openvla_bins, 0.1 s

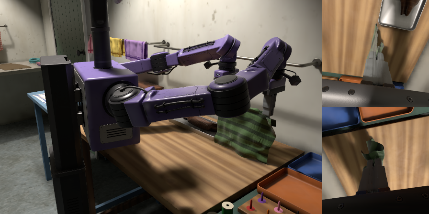R 375 17 972, 0 95 32, -79 20 -58, 3. L 258 -30 1116, 2 95 32, 79 -21 58, 2. Base. Camera 536, -1 -95 -32

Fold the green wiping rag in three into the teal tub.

128 124 127 128 128 128 11 128 124 127 128 128 128 11 128 128 128
